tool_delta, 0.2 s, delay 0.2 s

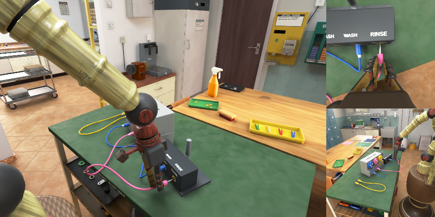R -13 477 444, 14 99 8, 50 0 -87, 14. Base. Camera 531, 0 43 90, 100 -1 0

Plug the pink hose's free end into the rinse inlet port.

R506500501500500500486 B500500500
